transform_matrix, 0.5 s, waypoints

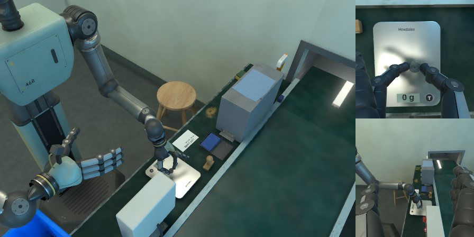R 577 -118 612, -11 98 -15, 99 12 1, 126, tips 0 -75 145, 23 74 147, 0 74 147, -23 74 147. L 570 202 80, 41 -2 -91, -9 -100 -2, 17, tips 0 18 145, 23 -93 137, 0 -17 147, -23 -91 138. Camera 1021 -353 1253, -40 52 -76, 78 63 3
right matrix: -0.031 0.993 -0.114 0.577 0.151 0.117 0.982 -0.118 0.988 0.013 -0.153 0.612; gripper: 0.126; thumb: 0.000 -0.075 0.145; index: 0.023 0.074 0.147; middle: 0.000 0.074 0.147; ring: -0.023 0.074 0.147
left matrix: 0.908 -0.087 0.410 0.570 -0.089 -0.996 -0.015 0.202 0.410 -0.023 -0.912 0.080; gripper: 0.017; thumb: 0.000 0.018 0.145; index: 0.023 -0.093 0.137; middle: 0.000 -0.017 0.147; ring: -0.023 -0.091 0.138

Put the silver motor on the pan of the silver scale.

right matrix: -0.032 0.993 -0.113 0.577 0.151 0.117 0.982 -0.118 0.988 0.014 -0.154 0.612
left matrix: 0.910 -0.045 0.411 0.581 -0.053 -0.999 0.008 0.220 0.410 -0.029 -0.912 0.044; gripper: 0.002; thumb: 0.000 0.013 0.143; index: 0.023 -0.096 0.136; middle: 0.000 -0.011 0.146
